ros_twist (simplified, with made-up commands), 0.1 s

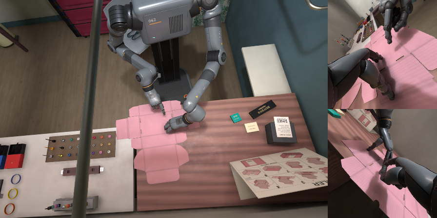R 415 -144 839, 18 4 -98, 97 16 19, 0, tips 35 77 95, 30 110 120, 6 40 65, -13 38 60. L 551 -68 815, 2 -4 -100, 3 100 -4, 96, tips 16 14 121, 29 -106 123, 6 -109 124, -18 -107 121. Base. Camera 825 -100 1858, -35 -2 -94, 22 97 -10

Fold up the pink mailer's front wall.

right_twist: {linear: {x: -0.118, y: 0.020, z: 0.020}, angular: {x: 0.02, y: -0.24, z: -0.04}}
right_gripper: {position: 0.000}
right_thumb: {thumb_x: 0.000, thumb_y: 0.000, thumb_z: 0.000}
right_index: {index_x: 0.000, index_y: 0.000, index_z: 0.000}
right_middle: {middle_x: 0.000, middle_y: 0.000, middle_z: 0.000}
right_ring: {ring_x: 0.000, ring_y: 0.000, ring_z: 0.000}
left_twist: {linear: {x: 0.000, y: 0.000, z: 0.000}, angular: {x: 0.00, y: 0.00, z: 0.00}}
left_gripper: {position: 0.090}
left_thumb: {thumb_x: 0.000, thumb_y: 0.000, thumb_z: 0.000}
left_index: {index_x: 0.000, index_y: 0.000, index_z: 0.000}
left_middle: {middle_x: 0.000, middle_y: 0.010, middle_z: 0.001}
left_ring: {ring_x: 0.000, ring_y: 0.000, ring_z: 0.000}
cmd_vel: {linear: {x: 0.000, y: 0.000}, angular: {z: 0.00}}
